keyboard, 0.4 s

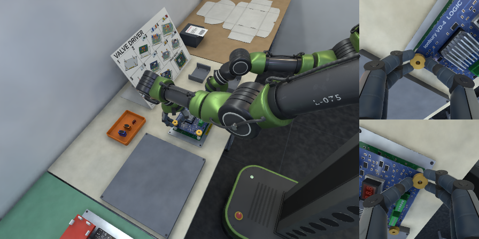R 118 718 595, 0 100 0, 100 0 3, 15, tips 0 -17 145, 12 15 147, -12 15 146. L -51 718 505, 0 100 0, 100 0 4, 14, tips 0 16 146, 12 -15 147, -12 -15 146. Base. Camera 766, -4 81 58, 100 5 0

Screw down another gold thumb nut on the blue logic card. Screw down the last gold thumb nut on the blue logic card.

R> d1 r6 s1 q40 z10 thumb 0 -8 1 index 0 8 1 middle 0 8 1 L> a1 r6 w1 q41 z9 thumb 0 10 1 index 0 -8 1 middle 0 -8 1
